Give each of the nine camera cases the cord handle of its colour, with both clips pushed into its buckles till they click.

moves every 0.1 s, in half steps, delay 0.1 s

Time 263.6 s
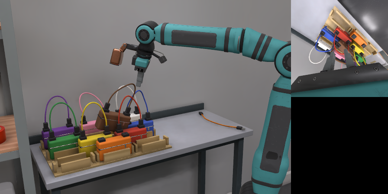C516 R488578599480597516492514401029

R463458554480430500500
R460472556482434502500
R460488556486442503500
R463498552488450505500
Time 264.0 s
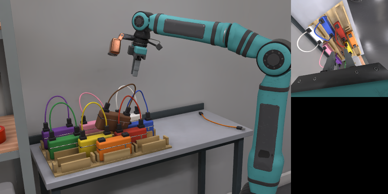C516 R482571608477597497529504404029

R472504541492462505500
R479504532494472505500
R488502519
hold
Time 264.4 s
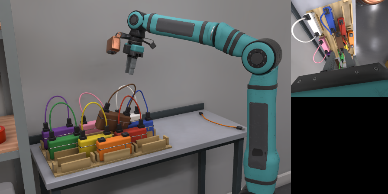C516 R478572614477596488548500412029

R498500502500496500500
hold
R502498500
hold
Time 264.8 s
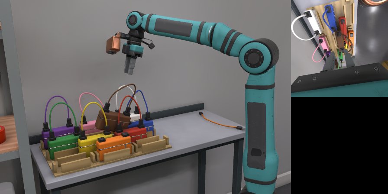C516 R477572615477596487551500414029

R504498498
R507500489504500504500
R512504479513498507500
R520510462522496514500
R527514449530494517500
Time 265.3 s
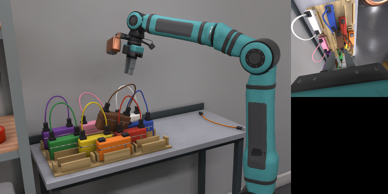C516 R478573613475596490551504414029

R529518445532492519500
R527522449530492517500
R516528464524494514500
R508530475515496511500
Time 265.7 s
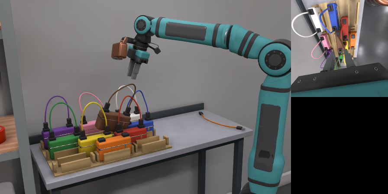C516 R481576605466594504553523418029

R497534488509498507500
R491534495
R490530499
R492522501
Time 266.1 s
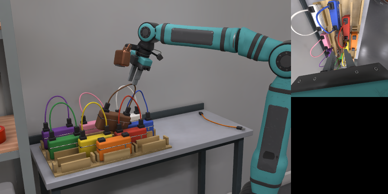C516 R481581604463592509553529420029

R496514500
hold
hold
hold
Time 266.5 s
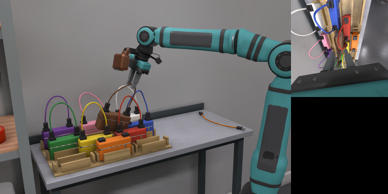C516 R480584604463592509553529420029

hold
R502498500500500500471
hold
hold
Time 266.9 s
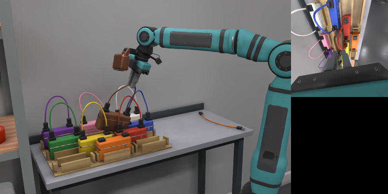C516 R480584604463592509553529420005

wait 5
R500496498
R498494500500500498500
R494492501500502496500
R490490503497502494500
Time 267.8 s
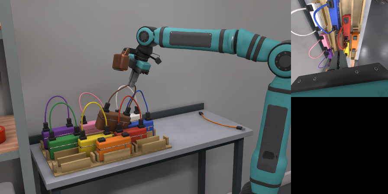C516 R479584604463593508553528420005

R484486504497504492500
R478484504497504490500
R472482505497504488500
R464482506495506486500
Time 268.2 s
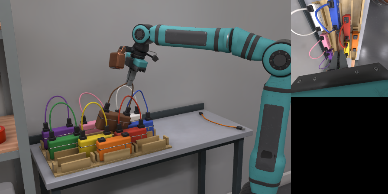C516 R476582605468594508553524419005

R459480508494506484500
R453478509494506482500
R449478509494506481500
R444480508494508481500
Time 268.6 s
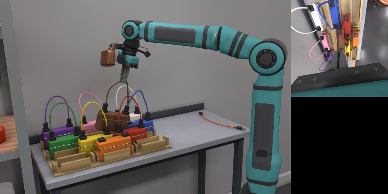C516 R469579606477597506552517416005

R444484508494508481500
R442490504494508482500
R444494504494506482500
R446500502494506484500
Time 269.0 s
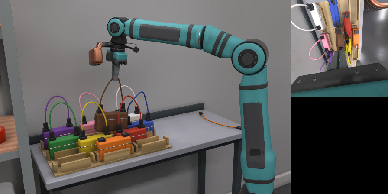C516 R460577607487599503550509414005

R448504501496506484500
R454506499497506486500
R460508498497504488500
R468508497497504490500
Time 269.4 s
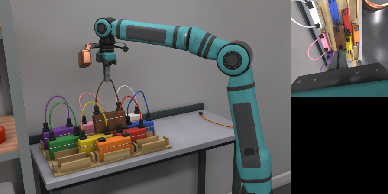C516 R452579607496600501548503412005

R474508497
R479508496499502494500
R484506498500502496500
R488504497
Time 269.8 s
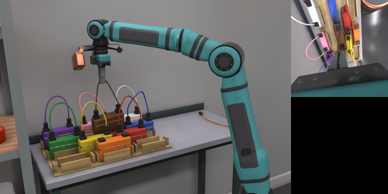C516 R448580607499600501547501412005

R494502499
hold
hold
R502496500
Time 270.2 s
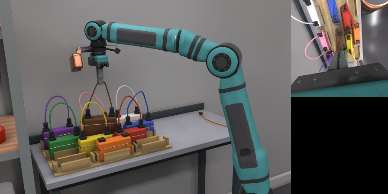C516 R446581606500600501546501411005

hold
R502496500
hold
hold
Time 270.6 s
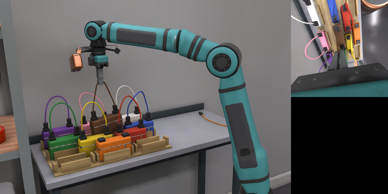C516 R446581606500600501546501411005

hold
R504496502
R504494502
hold
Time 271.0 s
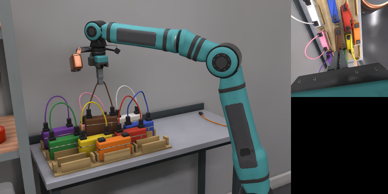C516 R446581607500600501546501411005

hold
hold
hold
hold
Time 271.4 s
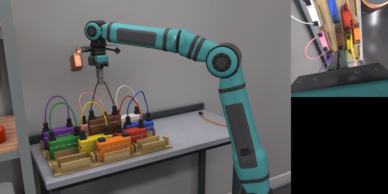C516 R446581607500600501546501411005

hold
hold
hold
hold
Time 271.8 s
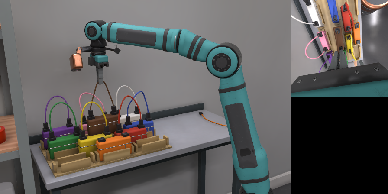C516 R446581607500600501546501411005

hold
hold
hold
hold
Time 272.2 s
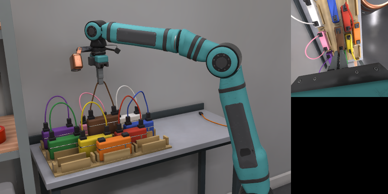C516 R446581607500600501546501411005

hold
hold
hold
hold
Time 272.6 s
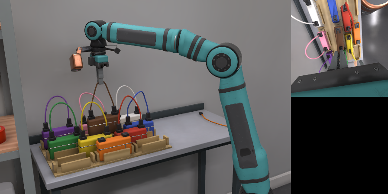C516 R446581607500600501546501411005

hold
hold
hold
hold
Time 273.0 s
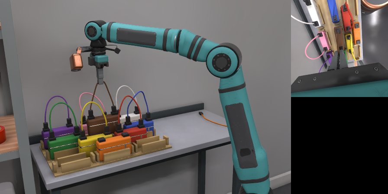C516 R446581607500600501546501411005

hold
R502498500
R502500500500498500500
R502502500
R504504500500496500500
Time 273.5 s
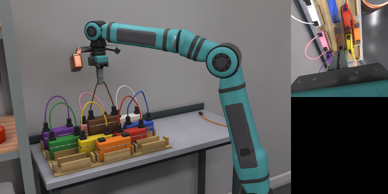C516 R446582607500600501547501412005

R504506500498494500500
R504508500
R502512500500494500500
R502514498500494500500
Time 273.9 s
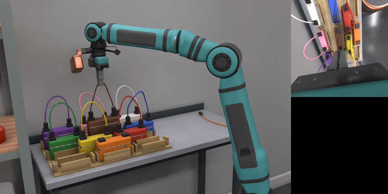C516 R446583607500600500549500413005

R502518498
R502518498500496500500
R502522500
R502522500
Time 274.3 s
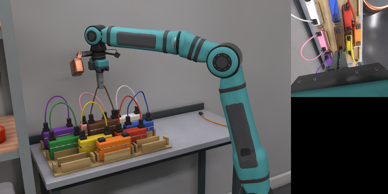C516 R446587606500600500551500414005

R504524500
R504524500
R504526500
R502526500
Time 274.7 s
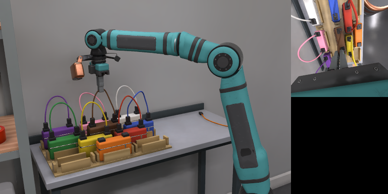C516 R446591606500600500552500414005

R502524500
R504522500
R504518500
R504514502
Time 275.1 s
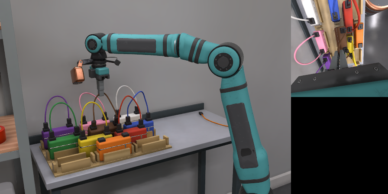C516 R446595606500600500552500414005

R502510502
R502508500
hold
hold
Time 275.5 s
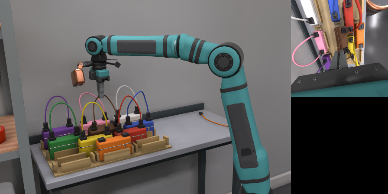C516 R446597606500600500552500414005

R504498500
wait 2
R507490493500498500500
R511482487
R514472478
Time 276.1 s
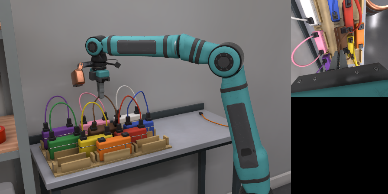C516 R447597605500600500552500415005

R518466476
R518464476
R516466476
R514472478
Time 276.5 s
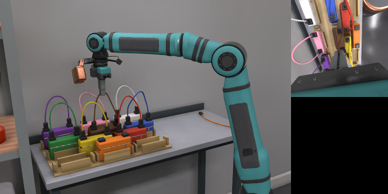C516 R449592602500600500552500415005

R512478483
R509482487
hold
hold
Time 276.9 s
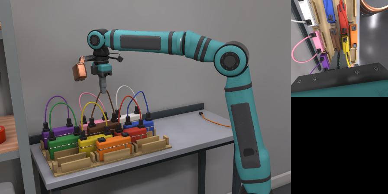C516 R450589599500600500552500415005

hold
R502498502
R501500506
R497504510
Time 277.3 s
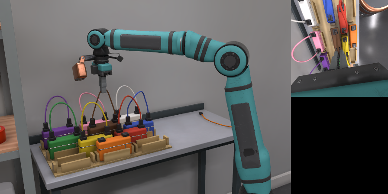C516 R450589600500600500552500415005

R495506515
R494506519
R492506523
R490506525
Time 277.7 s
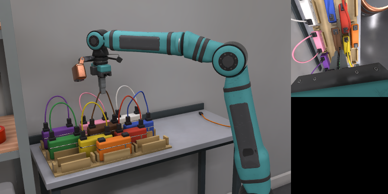C516 R449591602500600500552500415005

R490506523
R492510521
R496514517
R499516510
